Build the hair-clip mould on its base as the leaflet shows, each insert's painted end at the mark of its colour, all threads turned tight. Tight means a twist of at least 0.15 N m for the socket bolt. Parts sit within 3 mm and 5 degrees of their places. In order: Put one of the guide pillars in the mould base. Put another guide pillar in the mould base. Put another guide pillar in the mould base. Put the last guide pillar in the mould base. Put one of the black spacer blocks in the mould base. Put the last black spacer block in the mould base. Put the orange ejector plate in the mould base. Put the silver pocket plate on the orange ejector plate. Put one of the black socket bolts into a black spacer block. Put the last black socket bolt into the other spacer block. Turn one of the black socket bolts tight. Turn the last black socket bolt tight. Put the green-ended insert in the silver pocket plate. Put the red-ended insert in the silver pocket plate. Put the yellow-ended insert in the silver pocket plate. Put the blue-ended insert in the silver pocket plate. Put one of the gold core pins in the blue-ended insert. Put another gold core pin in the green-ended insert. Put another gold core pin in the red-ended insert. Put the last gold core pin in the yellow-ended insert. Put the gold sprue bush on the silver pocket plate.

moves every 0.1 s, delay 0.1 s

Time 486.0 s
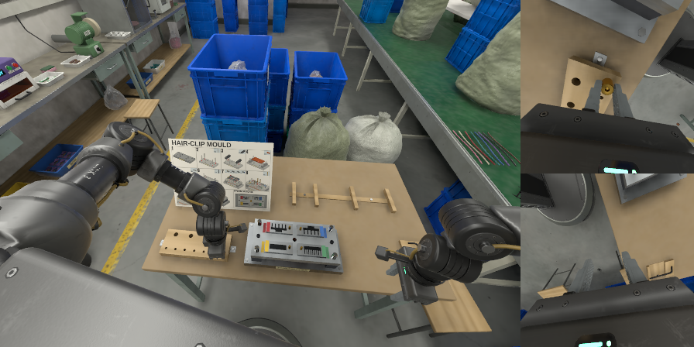C549 R590657288500600500520500598052e641559274 L465691322500600500506500400021e420584342

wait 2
L500494500
L500488500
L500483500
L500479500
L502469500
L507461501
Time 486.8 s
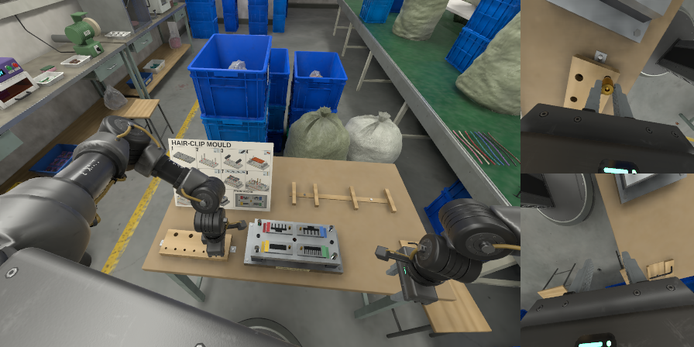C549 R590657288500600500520500598052e641559274 L466683322500600500506500400021e419577344

L521460502
L535464503e538472512
L546470505e548476510
L551477506e550482506
L555483506e551488502
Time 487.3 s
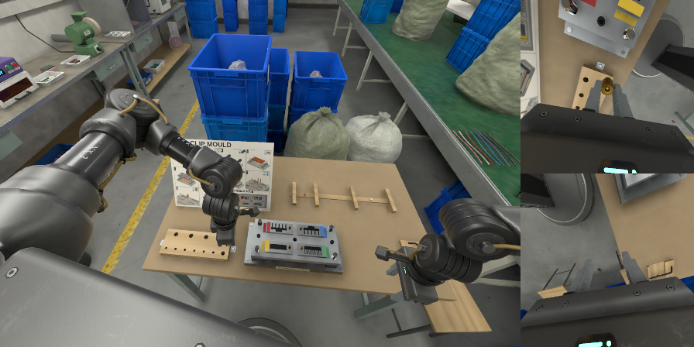C549 R590657288500600500520500598052e641559274 L481665324500600500505500400021e437565349

L555489506e550491499
L556492505
L556493505
L556493506
L555495506
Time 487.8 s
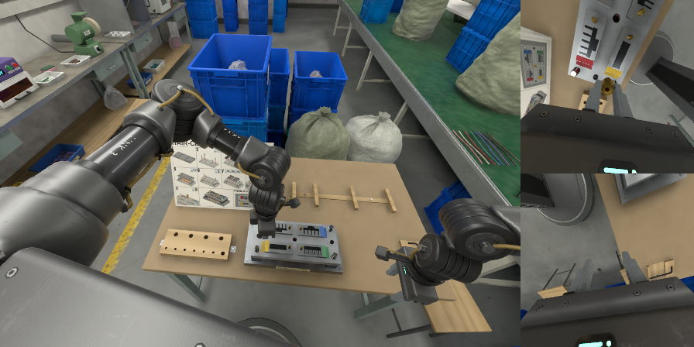C549 R590657288500600500520500598052e641559274 L510660327499600499506499400021e463562346

L551505506
L544516505
L528525503501500499500
L511528501
L500519500
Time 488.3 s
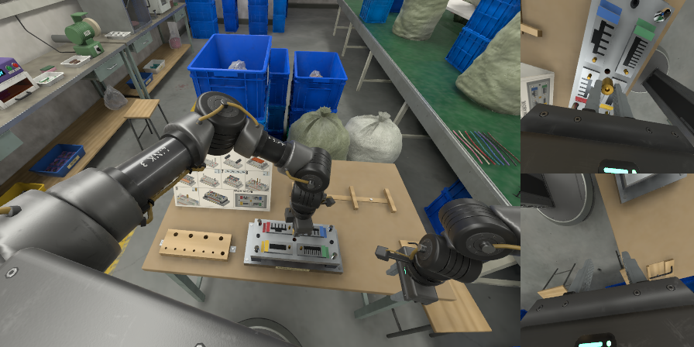C549 R590657288500600500520500598052e641559274 L530666329500600500505500400021e479568340

L498508500
hold
L499500500
hold
L500500500
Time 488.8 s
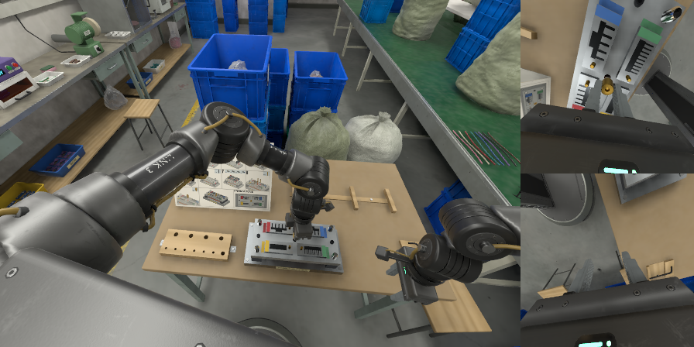C549 R590657288500600500520500598052e641559274 L531670329500600500505500400021e479570340

L499501500
L499503499
L499505499
L500506500
L500505500
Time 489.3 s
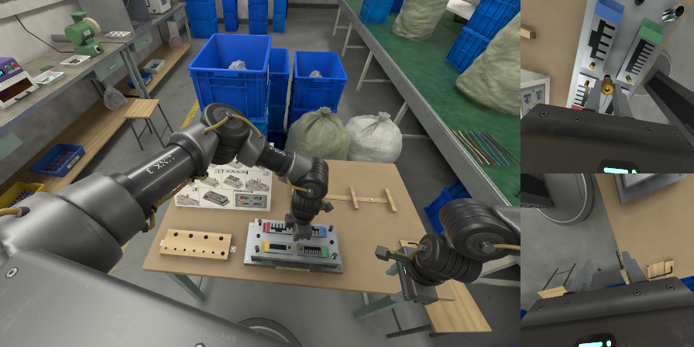C549 R590657288500600500520500598052e641559274 L530671329500600500505500400021e479571339

L500505500
L500505500
L500506500
L500506500
L500509500
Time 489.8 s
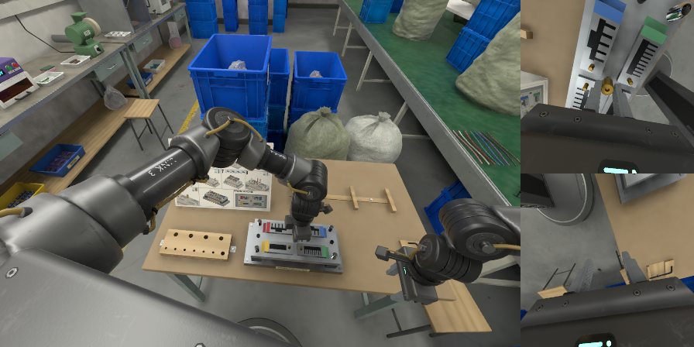C549 R590657288500600500520500598052e642559274 L531673330500600500506500400021e480573339

L500510500
L499511500
L499513500
L499514500
L500500501
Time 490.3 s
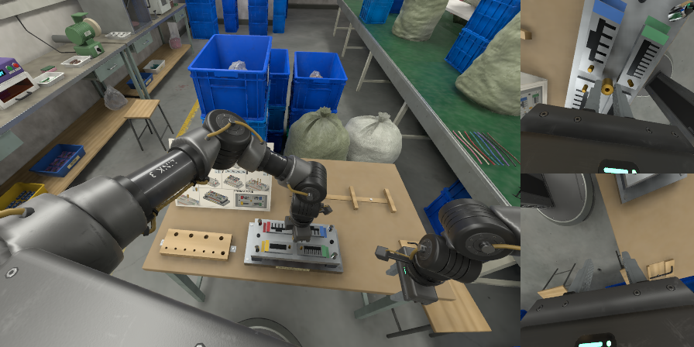C549 R590657288500600500520500598052e642559275 L531675330500600501506501400021e480574339

hold
hold
hold
hold
hold
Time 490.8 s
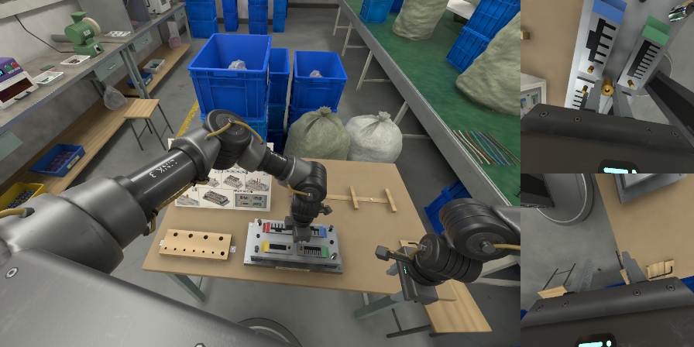C549 R590657288500600500520500598052e641559274 L531675329500600500505500400021e480574338

L500500500500500500500
hold
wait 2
L500500500500500500513
hold
hold
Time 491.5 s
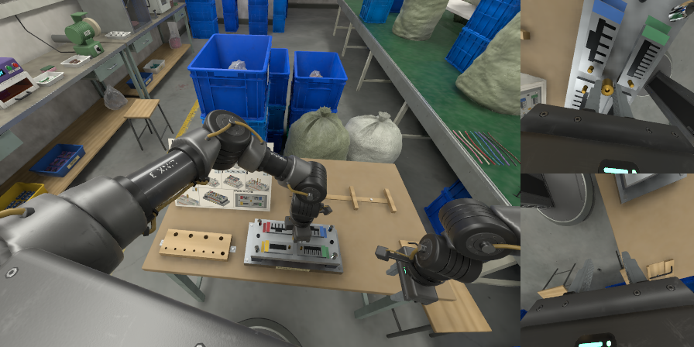C549 R590657288500600500520500598052e641559274 L531675329500600500505500400026e480574338

hold
hold
L499495500
L498490499
L498488500
L499489499
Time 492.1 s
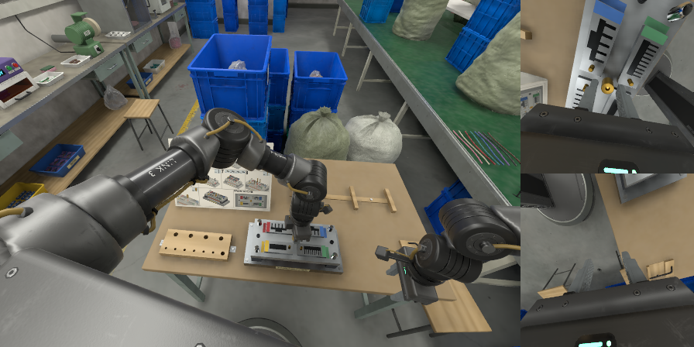C549 R590657288500600500520500598052e641559274 L530672329500600500505500400034e479572339

L499493500
L500497500
hold
hold
L500500500500500500474
hold
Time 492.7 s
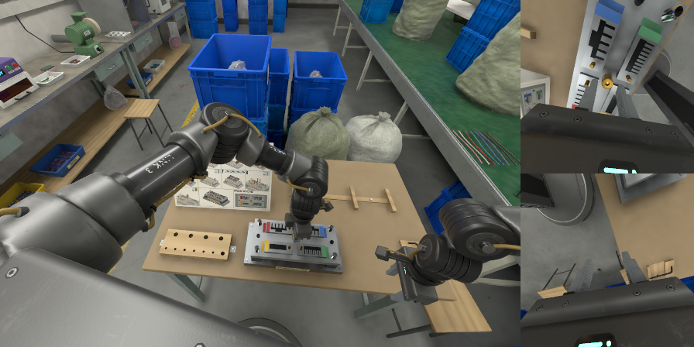C549 R590657288500600500520500598052e641559274 L530670329500600500505500400034e479570340

hold
hold
hold
hold
hold
L499502499
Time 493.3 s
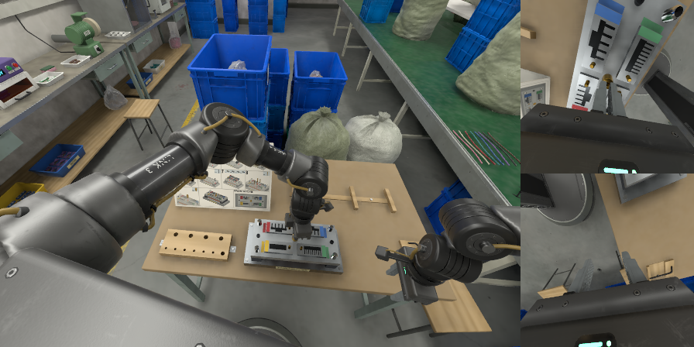C549 R590657288500600500520500598052e641559274 L530670329500600500505500400006e479570340

L499505499
L500506500
L500506501
L500506500
L500509500
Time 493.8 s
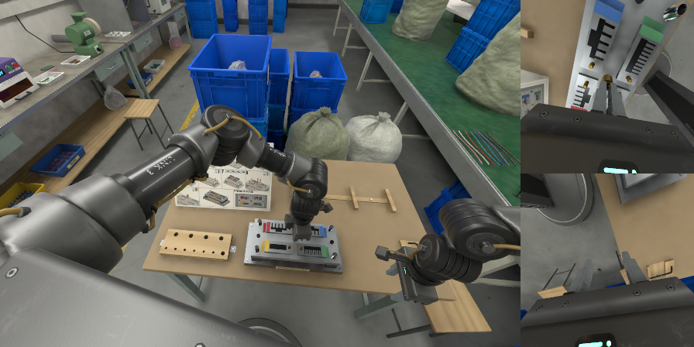C549 R590657288500600500520500598052e642559274 L530672330500600500505500400006e479572340

L500511500
L500514501
L500516501
R501501502 L500518501
L500518500
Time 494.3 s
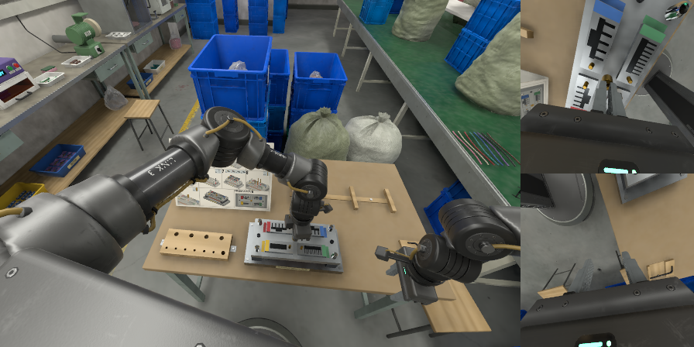C549 R590657288500600500520500598052e642559275 L531673330500600500505500400006e480573340

L500518500
L500516500
R501501502 L501501502
hold
hold
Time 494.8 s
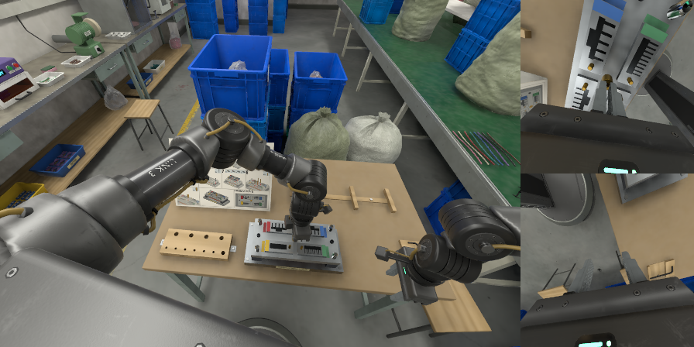C549 R590657288500600500520500598052e641559274 L530673330500600500505500400006e479573339

hold
hold
hold
L500496500
L500492500
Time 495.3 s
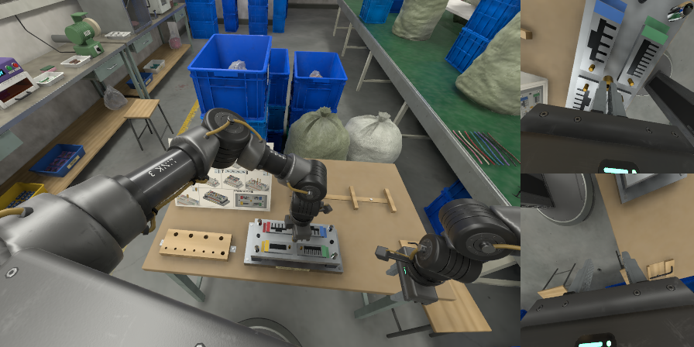C549 R590657288500600500520500598052e641559274 L530673330500600500505500400006e479573339

L499493500
hold
L500499500
hold
L500500500500500500528
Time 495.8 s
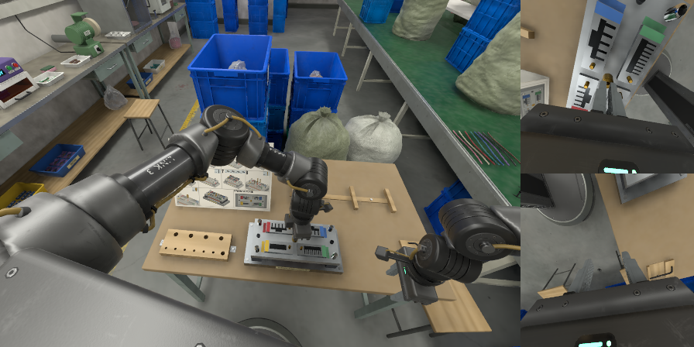C549 R590657288500600500520500598052e641559274 L531671330500600500505500400006e479571339

hold
hold
L500500500
hold
hold
L500501500
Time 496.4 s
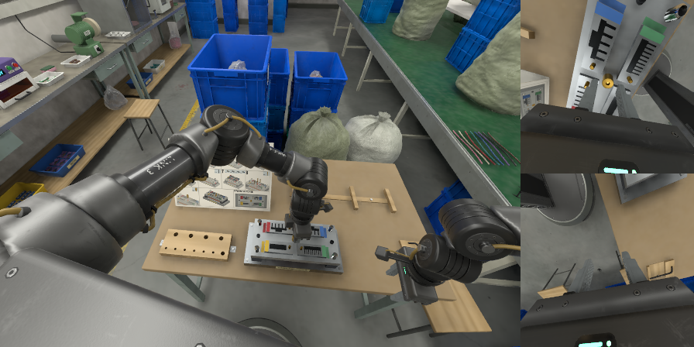C549 R590657288500600500520500598052e641559274 L530671330500600500505500400034e479571339

L500505500
L500509500
L500512500
L500512499
L501508499
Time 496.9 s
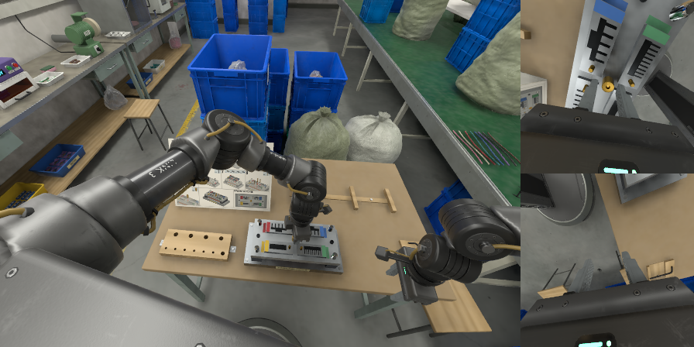C549 R590657288500600500520500598052e641559274 L530676330500600500506500400034e479575338

hold
L500500500
hold
L500500500500500500466
hold
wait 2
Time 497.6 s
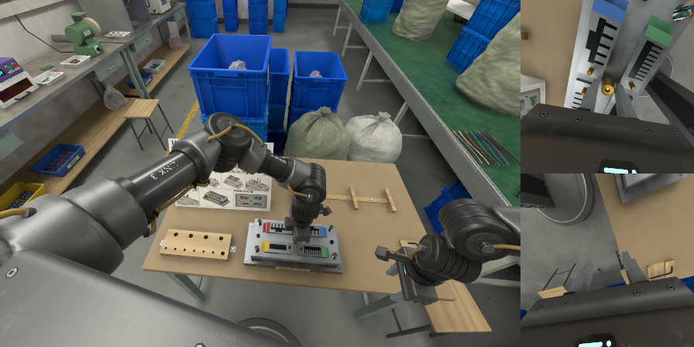C549 R590657288500600500520500598052e641559274 L531677329500600500505500400021e480575338

hold
hold
L499499500
L499498500
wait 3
L499500499
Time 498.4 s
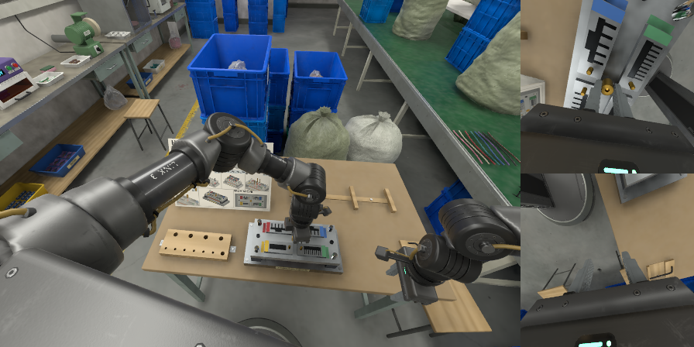C549 R590657288500600500520500598052e641559274 L531677329500600500505500400021e480575338

hold
hold
hold
L500500500
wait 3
L499500500500500500517
hold
hold
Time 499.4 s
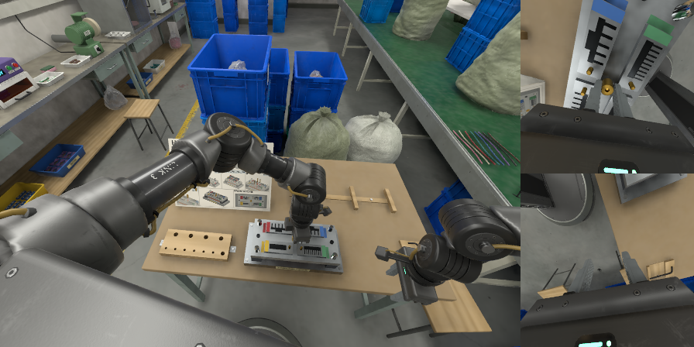C549 R590657288500600500520500598052e641559274 L531677329500600500505500400033e479575338

hold
L500496500
L500481500
L500465500
L500454501
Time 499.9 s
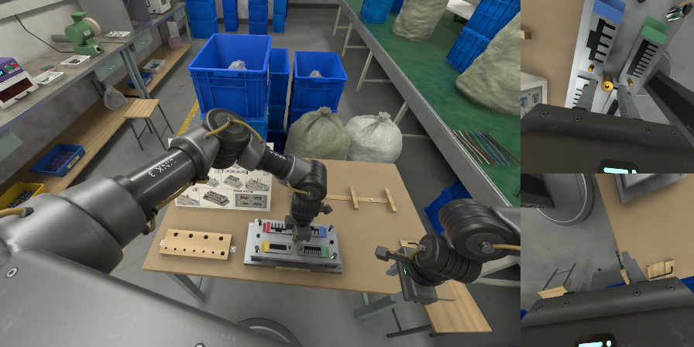C549 R590657288500600500520500598052e641559274 L531670329500600500505500400038e478570339

L500450500
L500449500
Re500501500 L500451500e500459503
L500460500500500501500e502459500
L500470499e503469498
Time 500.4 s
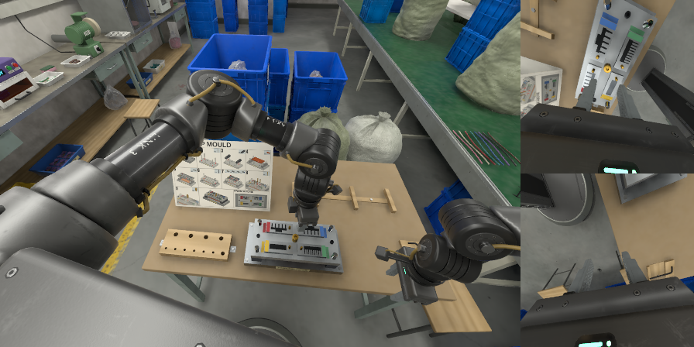C549 R590657288500600500520500598052e642560274 L531645329500600500505500400038e477551342

L500485499
hold
hold
hold
hold
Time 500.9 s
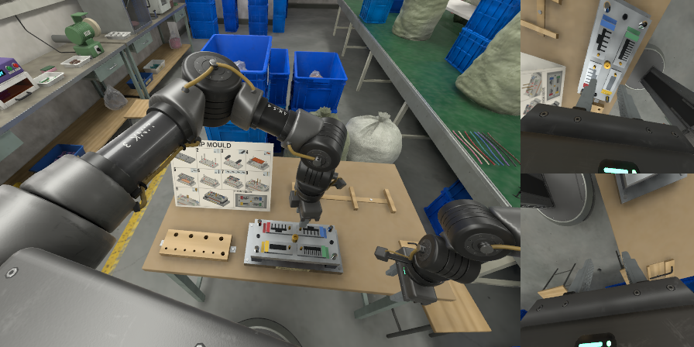C549 R590658288500600500520500598052e641560274 L531642329500600500505500400038e477548342

hold
hold
hold
hold
hold
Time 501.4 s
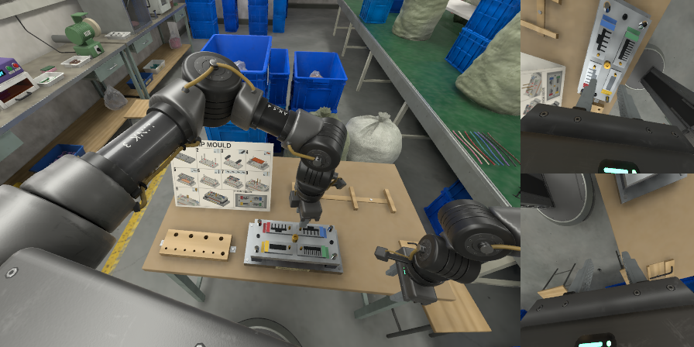C549 R590658288500600500520500598052e641560274 L531642329500600500505500400038e477548342

hold
hold
hold
hold
hold
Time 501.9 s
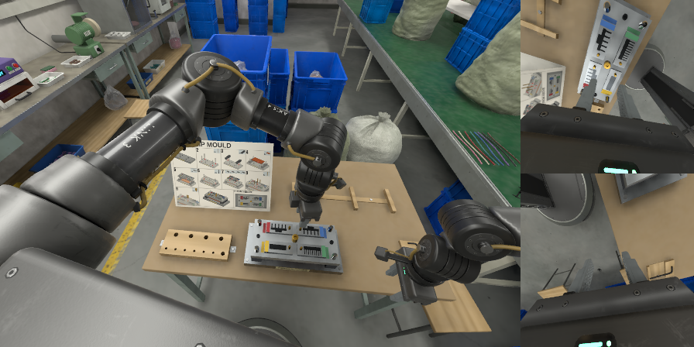C549 R590658288500600500520500598052e641560274 L531642329500600500505500400038e477548342

done
